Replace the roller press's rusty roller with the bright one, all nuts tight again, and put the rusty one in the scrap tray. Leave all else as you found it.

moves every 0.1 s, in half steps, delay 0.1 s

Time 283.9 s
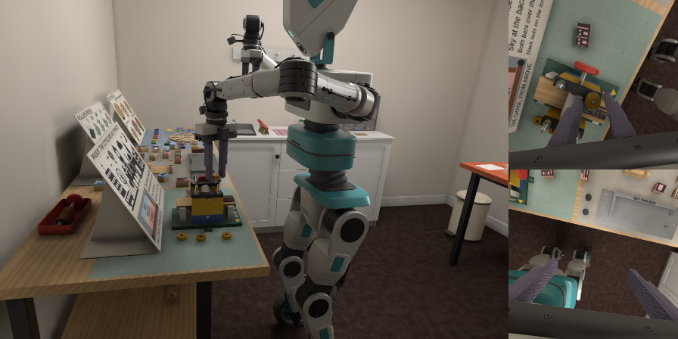C518 R497536598500600500471500596128e497492669 L474592504500600500555500584040e525509452

L500500500500382500500
L500500500500382500500
L500500500500382500500e501484506
L500500500500386500460
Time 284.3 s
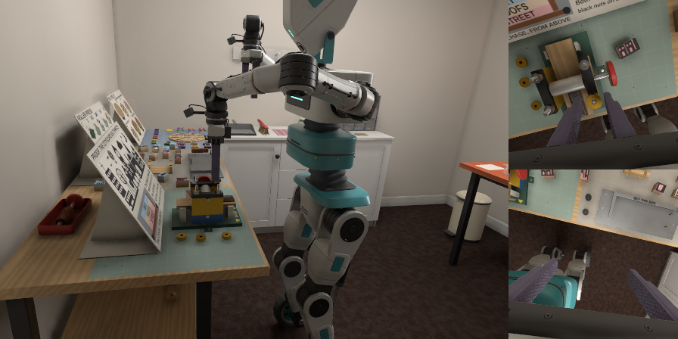C518 R497536598500600500471500596128e497492669 L474592504501600500480500598040e526507452

L500500500500408500500
L500500500500434500500
L500500500500464500500
hold
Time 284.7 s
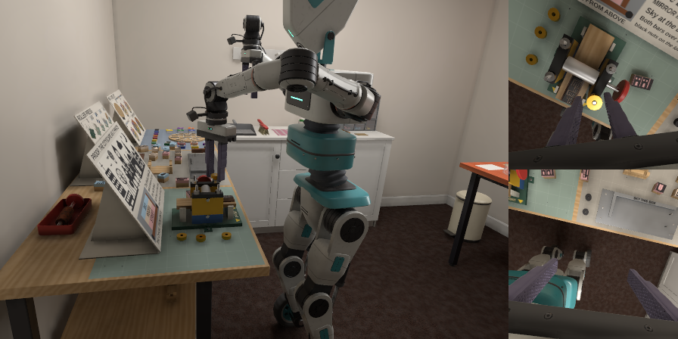C518 R497536598500600500471500596128e497492669 L474592504500600500420500559040e526505453

hold
hold
hold
hold
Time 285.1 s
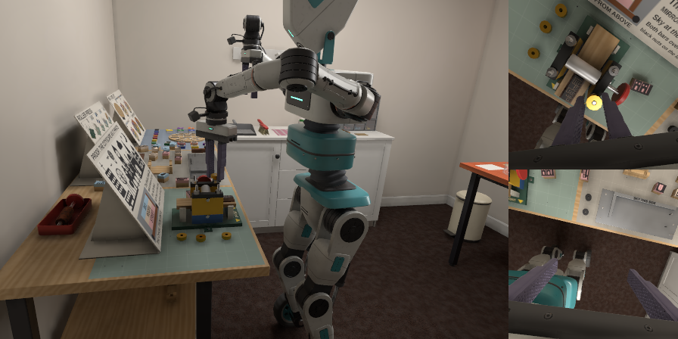C518 R497536598500600500471500596128e498492669 L474592504500600500419500558027e526505453

hold
L502500498498550500500e498500502
L502500498498600500500
L502500498498618498500e499512496
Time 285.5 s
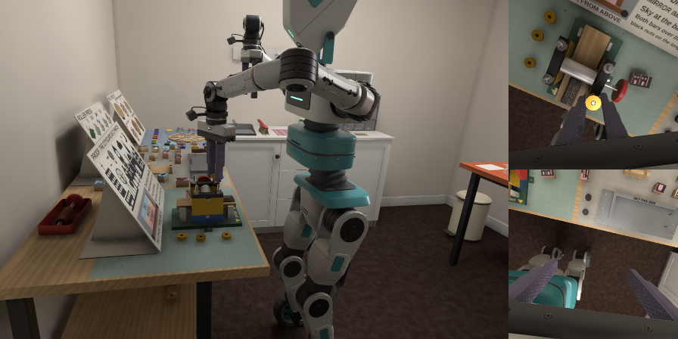C518 R497536598500600500471500596128e497492669 L474592504500600500436500577027e526505453

L502500498498620498500
L503500496500620500500e501514494
L503500496500618500500
L503500496498620500500
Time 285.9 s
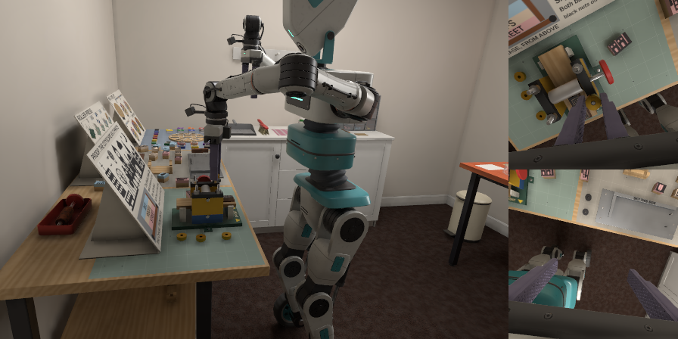C518 R497536598500600500471500596128e498492669 L474592504500600500531500595027e526509452

L503500496498620500500e501510496
L503500496498618500500
L503500496498618500500e498508500
L503500496498620500500
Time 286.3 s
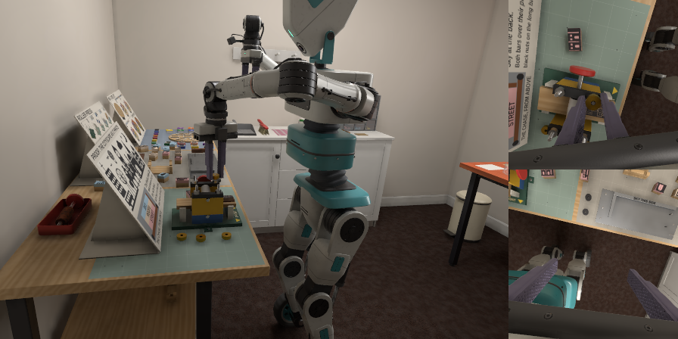C518 R497536598500600500471500596128e497492669 L474592505500600500589500546027e525511451

L503500496498620500500e500506498
L503500496500618500500
L503500496500618500500
L503500496500620500500e500506498
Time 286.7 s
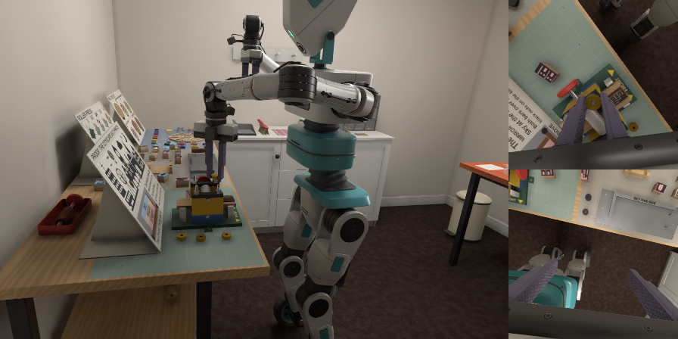C518 R497536598500600500471500596128e498492669 L474592505500600500586500449027e525514451

L503500496500620500500
L503500496500618500500
L503500496500618500500e500508498
L501500496500620500500
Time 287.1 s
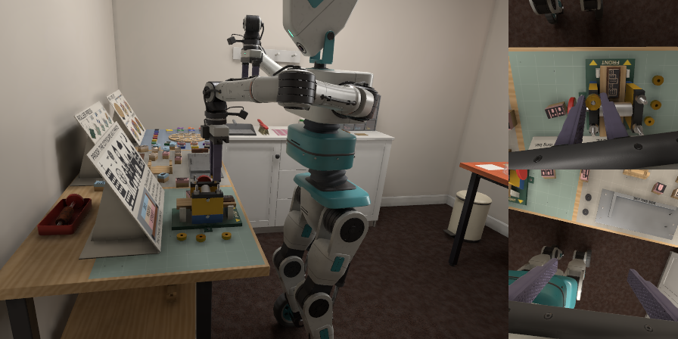C518 R497536598500600500471500596128e497492669 L474592504500600500524500403027e525515450

L501500496500612500513
L503500496500568500500
L503500496500524500500
hold
